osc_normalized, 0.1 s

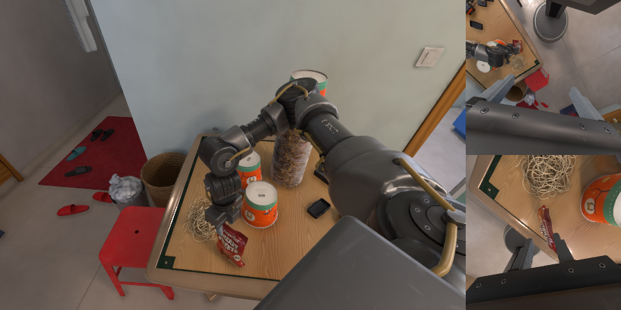R 410 -261 197, 0 0 -100, 18 -98 0, 40. L 386 -28 762, 0 0 -100, 0 100 0, 110. Camera 115 -53 813, 58 -47 -66, -63 -78 0

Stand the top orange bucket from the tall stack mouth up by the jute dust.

[0.000, 0.000, 0.000, 0.000, 0.000, 0.000, 0.28, 0.000, 0.000, 0.000, 0.000, 0.000, 0.000, -1.00]
